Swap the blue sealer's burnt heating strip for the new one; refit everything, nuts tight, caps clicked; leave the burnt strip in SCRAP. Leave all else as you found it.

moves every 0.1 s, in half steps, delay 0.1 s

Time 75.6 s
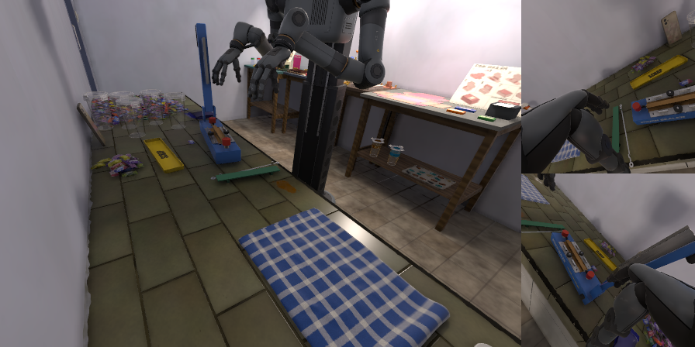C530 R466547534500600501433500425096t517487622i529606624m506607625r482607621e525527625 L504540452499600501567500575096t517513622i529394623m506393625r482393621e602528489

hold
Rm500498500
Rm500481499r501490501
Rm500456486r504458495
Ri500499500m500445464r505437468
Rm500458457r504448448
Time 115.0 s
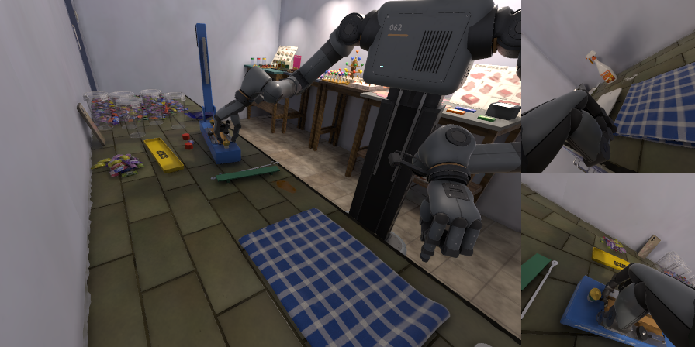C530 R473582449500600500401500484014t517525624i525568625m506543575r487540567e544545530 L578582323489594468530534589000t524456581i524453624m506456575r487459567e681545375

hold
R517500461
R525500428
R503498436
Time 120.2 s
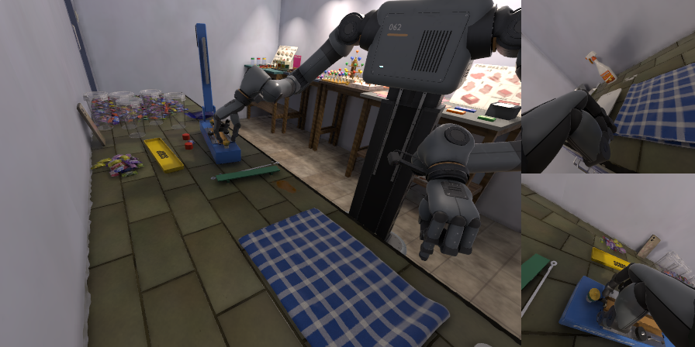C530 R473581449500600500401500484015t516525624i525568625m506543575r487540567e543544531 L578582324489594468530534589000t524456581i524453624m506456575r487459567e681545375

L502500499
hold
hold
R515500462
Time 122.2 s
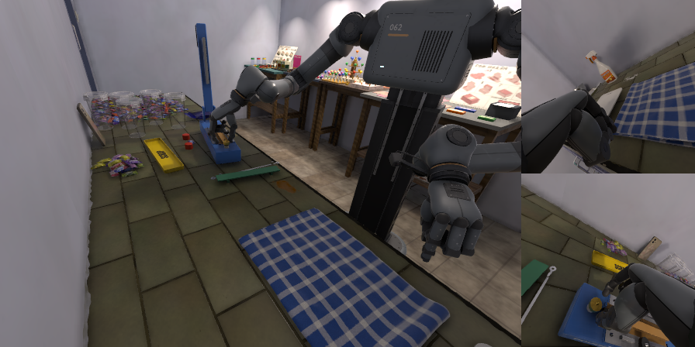C530 R470581447501600500401501484016t517523624i525568625m506543575r487540567e541544528 L578582324489594468530534589000t524456581i524453624m506456575r487459567e682545375

R534500435
R505498436 L503502497
R477500468
R463500526e490486513
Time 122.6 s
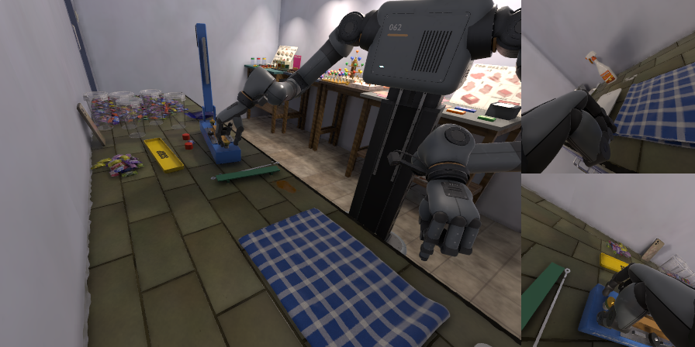C530 R474581438500600500401500484015t516525624i525568625m506543575r487540567e540546521 L578583323489594468530534589000t524456581i524453624m506456575r487459567e682545375

R469500568e504482548 L499498503
R495498564e516488552
R522500532 L497498503
R537502474
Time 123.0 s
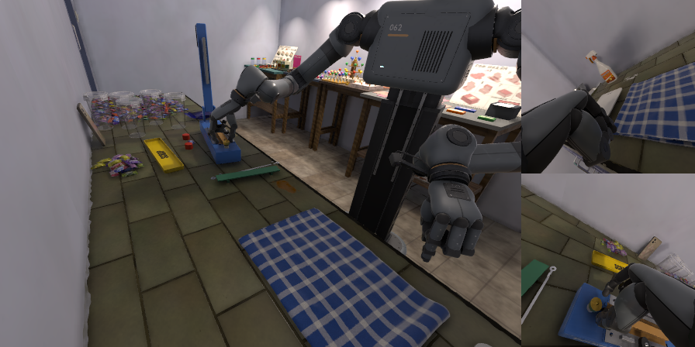C530 R470581448501600500401501484016t517523624i525568625m506543575r487540567e541543529 L579582324489594468530534589000t524456581i524453624m506456575r487459567e682545375

R532500434
R503498438 L503502497
R477500470
R463500526
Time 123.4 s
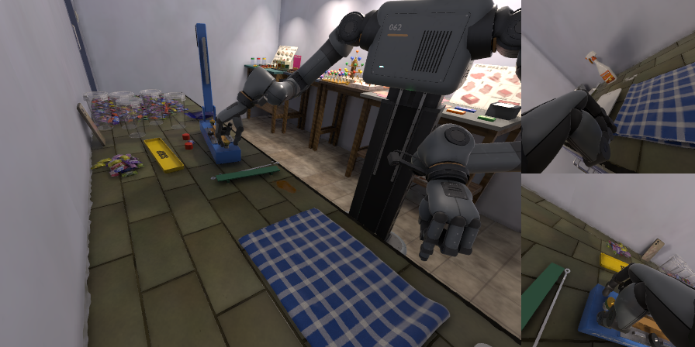C530 R475581439500600500401500484015t516525624i525569625m506543575r487540567e541546523 L578582324489594468531534589000t524456581i524453624m506456575r487459567e681545375

R468500566
R497500562
R522500532 L496500501
R536500477e503504497
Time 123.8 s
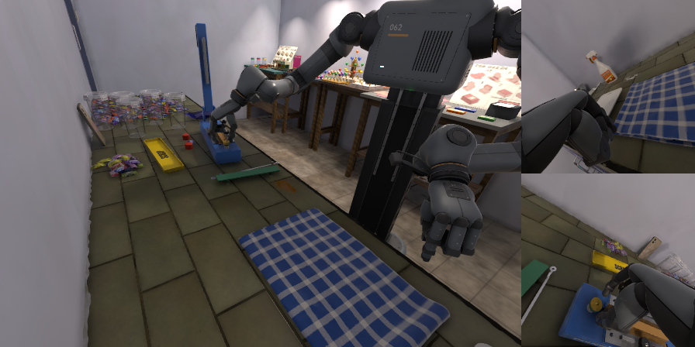C530 R470581447501600500401501484016t517523624i525568625m506543575r487540567e541544528 L579582324489594468530534589000t524456581i524453624m506456575r487459567e682545375

R532498435
R505500438 L503500497
R479500470
R465500527
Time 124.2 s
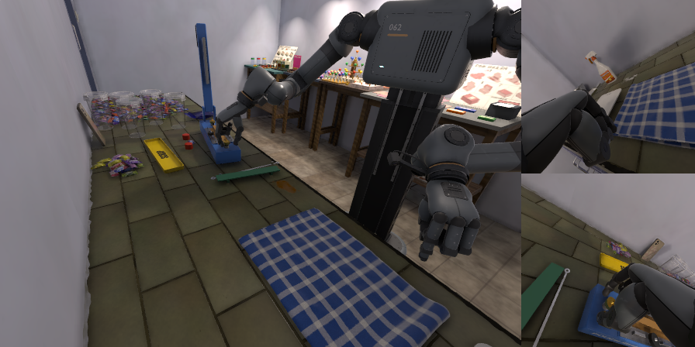C530 R475581439500600500401500484015t516525624i525569625m506543575r487540567e540545523 L578582324489594468531534589000t524456581i524453624m506456575r487459567e681545375

R469500568
R495500562
R518500529 L499500503
R533500474
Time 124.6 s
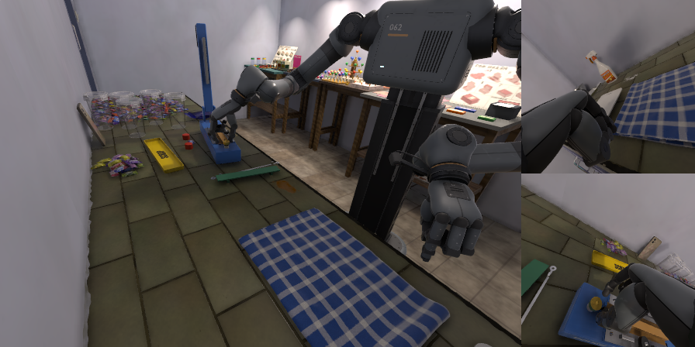C530 R471581448501600500401501484015t517524624i525568625m506543575r487540567e542544530 L578582324489594468530534589000t524456581i524453624m506456575r487459567e681545375

R531500438
R508500460 L501500497
R486500503e490492502
R480498521
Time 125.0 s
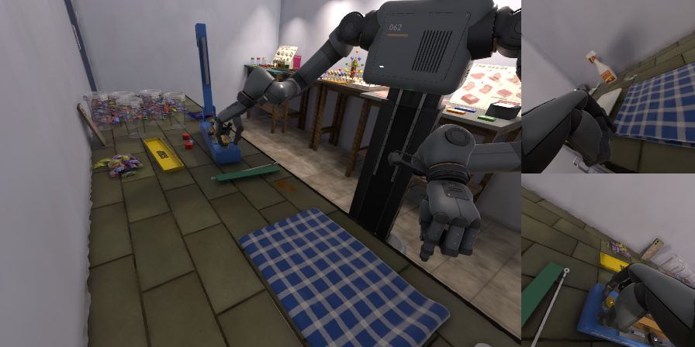C530 R474581441500600500401500484015t516525624i525568625m506543575r487540567e541545525 L578583323489594468530534589000t524456581i524453624m506456575r487459567e681545375

hold
L500500500
hold
hold
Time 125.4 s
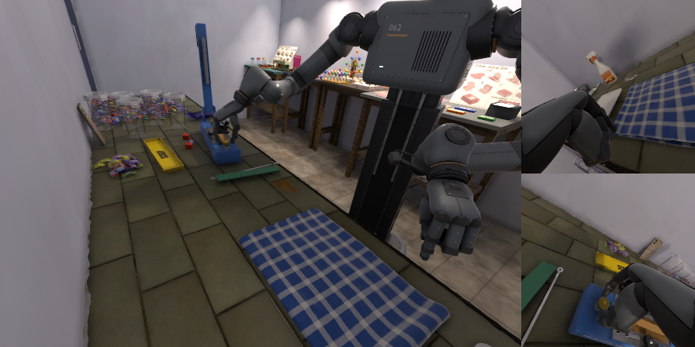C530 R472581443501600500401501484015t516525624i525568625m506543575r487540567e540544526 L578582324489594468530534589000t524456581i524453624m506456575r487459567e681545375

R501500502
hold
hold
R500500500t501503500i500498500
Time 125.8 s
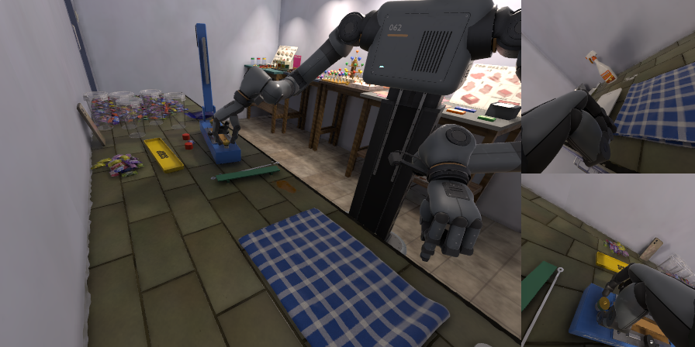C530 R472581443501600500401501484015t516525624i525568625m506543575r487540567e541544526 L578582324489594468530534589000t524456581i524453624m506456575r487459567e681545375

Rt500506500i499492500
Ri499495500
Rt500505500i500495500
Rt501504499i500496499
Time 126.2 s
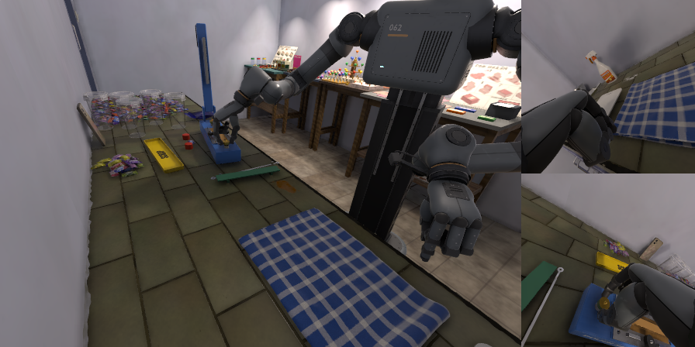C530 R472581443501600500401501484009t517529624i525563625m506543575r487540567e541544526 L578582324489594468530534589000t524456581i524453624m506456575r487459567e681545375

Rt501511496i499489496m500500498r500500498
Rt502519494i499482493m500500497r500500497
Rt502520493i498480492m500500497
R501500502t503520493m500500497r500500497
Rm500500497r500500497
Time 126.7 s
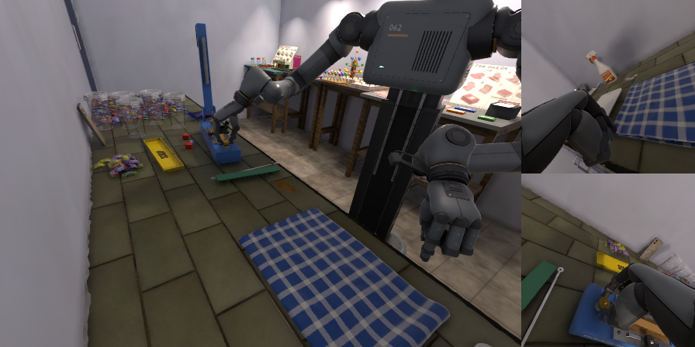C530 R472581443501600500401501484006t516531623i525562625m506544572r487540564e541544526 L578582324489594468530534589000t524456581i524453624m506456575r487459567e681545375

R499494503m500500497r500500497
R499488503m500500497r500500497
R499488503501500502500
Ri498480492m500500497r500501497
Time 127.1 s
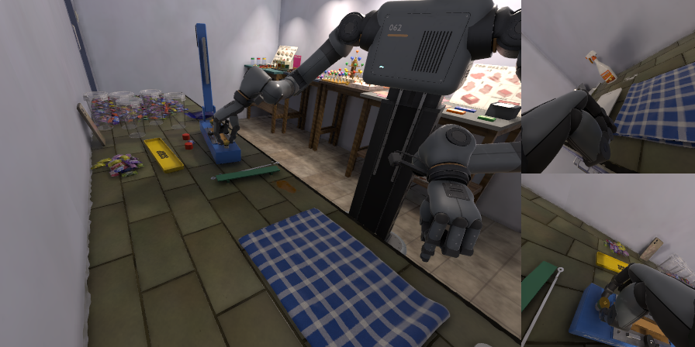C530 R472581443501600500401501484005t515531623i525562625m506544568r487540561e541544526 L578582324489594468530534589000t524456581i524453624m506456575r487459567e681545375

L501498502
Rm500500497r500501498
R499490503
hold
Rt504519494m500501499r500501499
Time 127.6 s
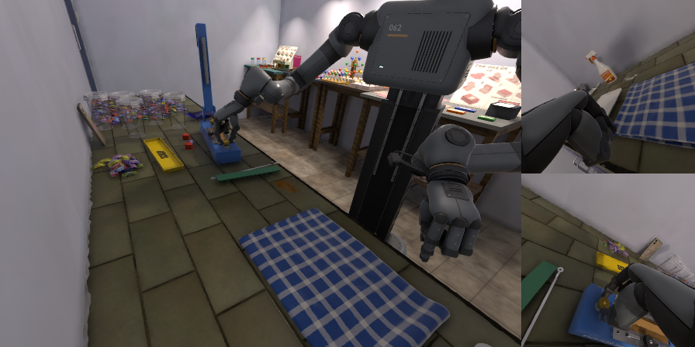C530 R472581443500600500401500484006t516531623i525562625m506544564r487542557e541544526 L578583324489594468530534589000t524456581i524453624m506456575r487459567e681545375

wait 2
R499496503
R499500503t503515495i499485494
Rt501505499i499495499
R499500503t500499500i500501500
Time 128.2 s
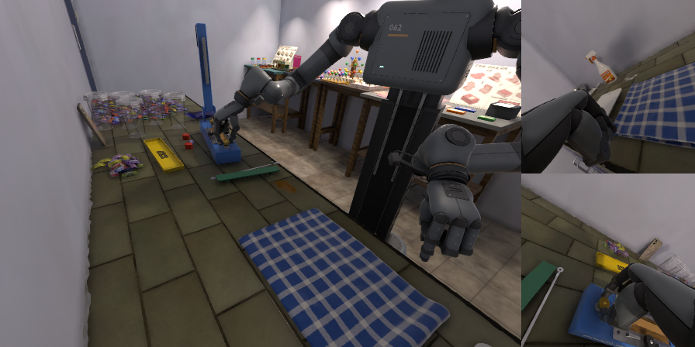C530 R472581443500600500401500484008t516530623i525563625m506545563r486543556e541544526 L578582324489594468530534589000t524456581i524453624m506456575r487459567e681545375

R500500500t500499500i500501500 L502500499
Rt500499500i500502500
Rt500498500i500502500
Rt500496500i500504500m500500502r500499502
Rt501496500m500500506r500499505
Rr500499505
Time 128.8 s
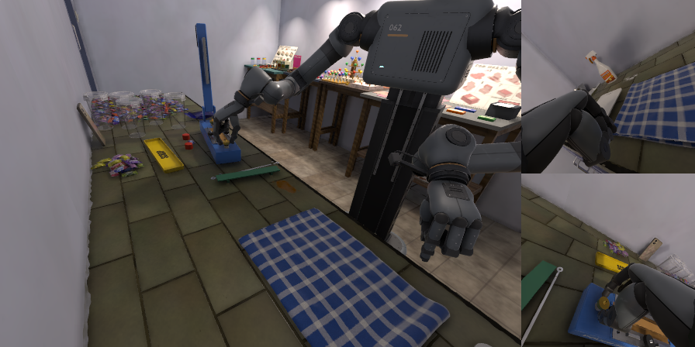C530 R472581444500600500401500484013t516526623i525566625m506545565r487542558e541544526 L578582324489594468531534589000t524456581i524453624m506456575r487459567e681545375

R500502500m500500506r500499506
Rm500500505r500499505
Rm500499505r500499504
hold
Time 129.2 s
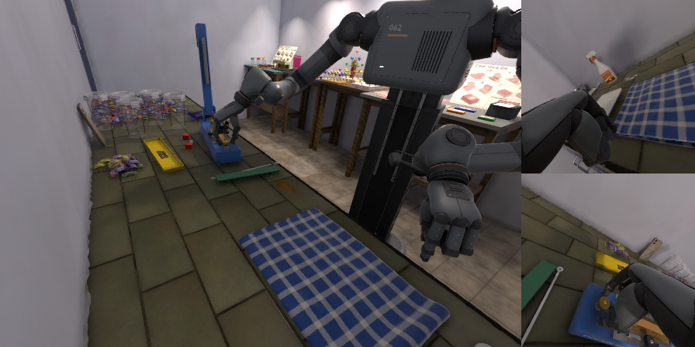C530 R472581444500600500401500484015t517525623i525568625m506544572r487540565e541544526 L578582324489594468531534589000t524456581i524453624m506456575r487459567e681545375

Rr500500501
Rr500500501
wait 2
R503500523
R505500535
R516500498499500498500 L499498503
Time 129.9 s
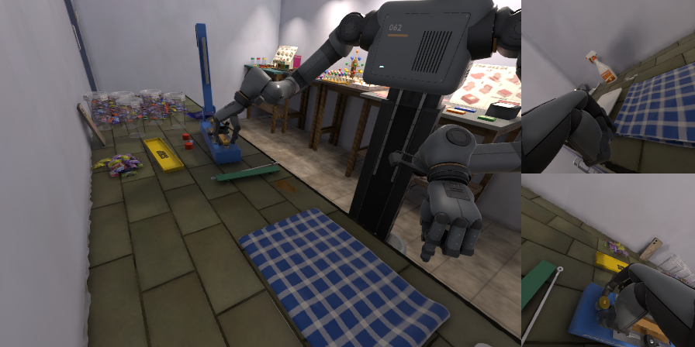C530 R473581446500600500401500484015t517525623i525568625m506543575r487540567e542544530 L578583323489594468530534589000t524456581i524453624m506456575r487459567e681545375

R523498445
R503500438 L499502498
R478500466500498500500
R465500525
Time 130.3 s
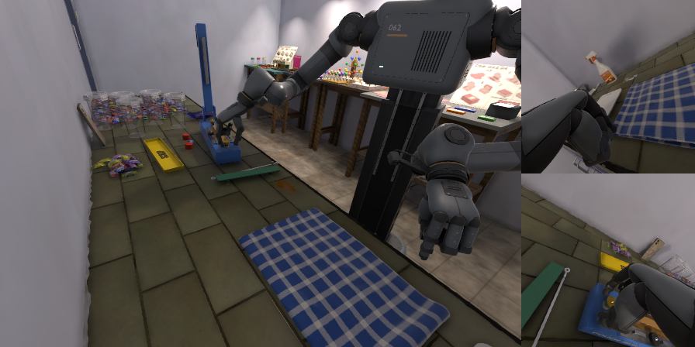C530 R474581438501600500401501484015t517525623i525569625m506543575r487540567e540545522 L578583323489594468530534589000t524456581i524453624m506456575r487459567e681545375

R467500569e506480547
R495500564
R522498532t498504500 L499498503
R537500474t500502500
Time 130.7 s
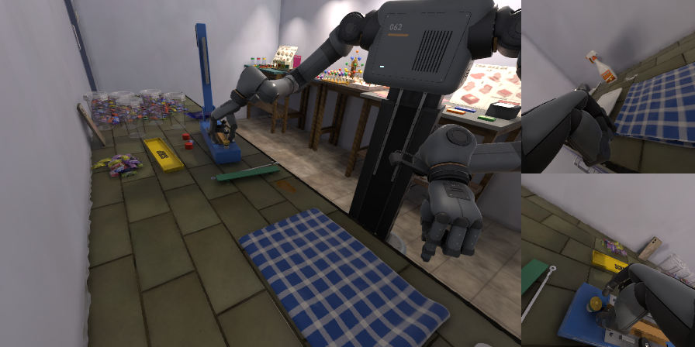C530 R471581449501600499401501484016t517524624i525568625m506543575r487540567e542543531 L578582324489594468530534589000t524456581i524453624m506456575r487459567e681545375

R533500433t500501500
R505500436 L501502497
R477500468
R463500526
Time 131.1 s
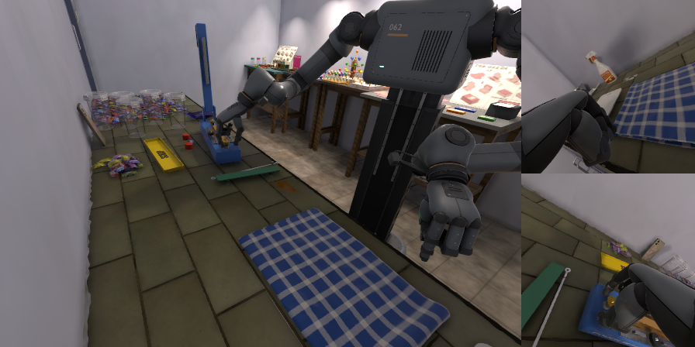C530 R474581438500600500401500484015t517525624i525569625m506543575r487540567e540545522 L578583323489594468530534589000t524456581i524453624m506456575r487459567e681545375

R468500566
R497500564e514486552
R522498532 L499498503
R536500477
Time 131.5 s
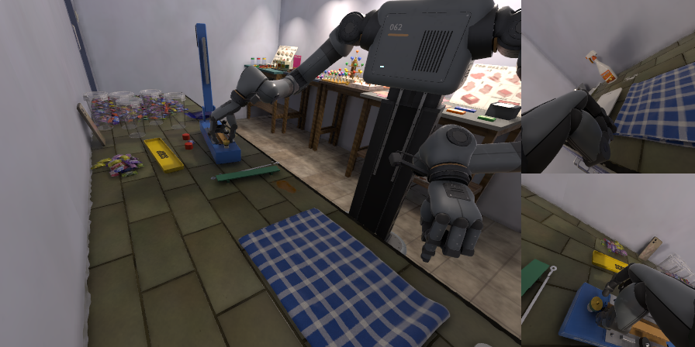C530 R471581448501600499401500484016t517524624i525568625m506543575r487540567e542543531 L578582324489594468530534589000t524456581i524453624m506456575r487459567e681545375

R532500434
R505500436 L501502497
R478500468
R463500526
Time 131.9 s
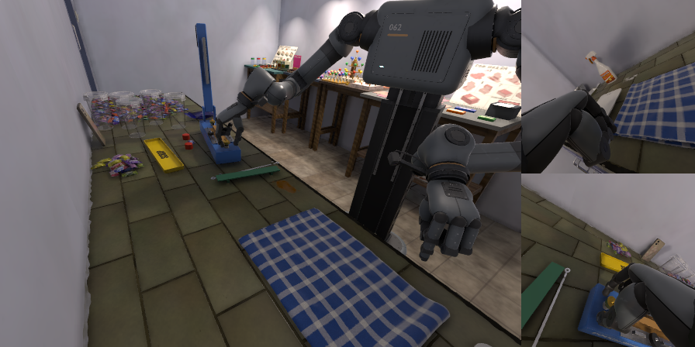C530 R474581438500600500401500484015t517525624i525569625m506543575r487540567e539545522 L578583323489594468530534589000t524456581i524453624m506456575r487459567e681545375

R467500567
R497500564
R522498532
R538500476
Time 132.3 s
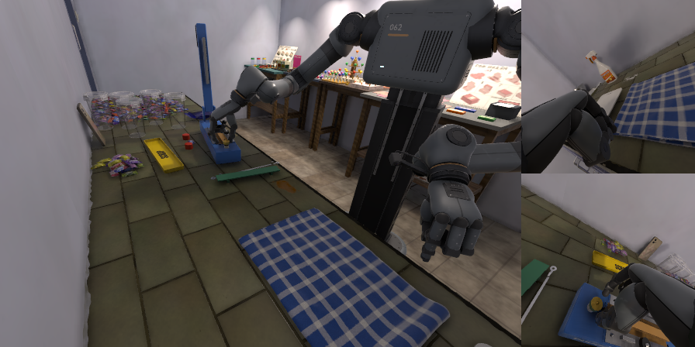C530 R470581448500600500401500484016t517523624i525568625m506543575r487540567e541543529 L578582324489594468530534589000t524456581i524453624m506456575r487459567e681545375

R532500435e488512460
R505500436e477504453
R478500468
R463500526
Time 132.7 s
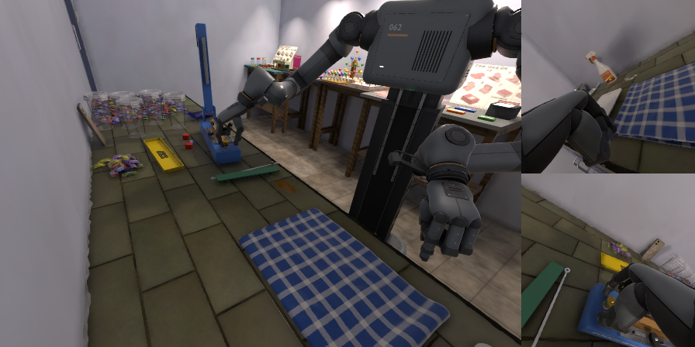C530 R475581439500600500401500484015t517525624i526569625m506543575r487540567e540545524 L578582324489594468531534589000t524456581i524453624m506456575r487459567e681545375

R467500567
R495500562
R519500531
R535502475
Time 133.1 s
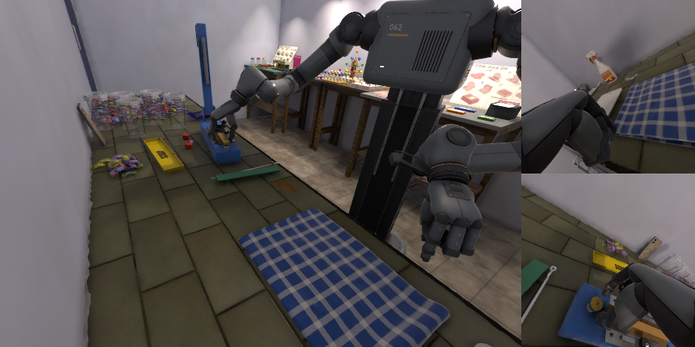C530 R470581448500600499401500484016t517523624i525568625m506543575r487540567e541543529 L578582324489594468530534589000t524456581i524453624m506456575r487459567e681545375

R534500435
R507498437
R482500471
R465500527e491486514
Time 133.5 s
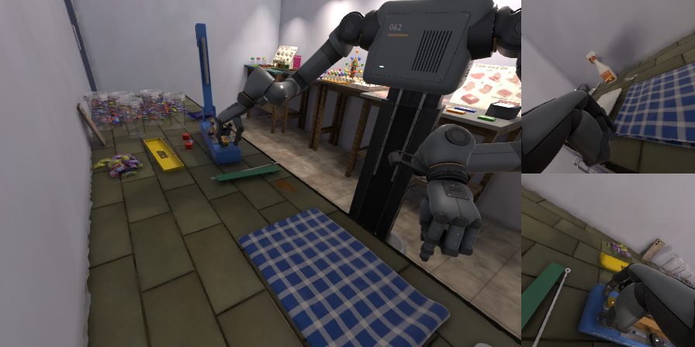C530 R474581438500600500401500484015t517525624i525568625m506543575r487540567e540545522 L578583323489594468530534589000t524456581i524453624m506456575r487459567e681545375

R468500565
R494498539
R514498499
R519500482
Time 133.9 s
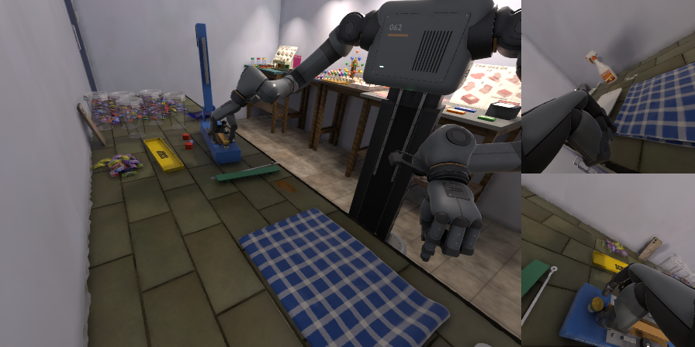C530 R471581446501600499401500484016t517524624i525568625m506543575r487540567e541543527 L578582324489594468530534589000t524456581i524453624m506456575r487459567e681545375

R509500486
hold
L501498502
hold
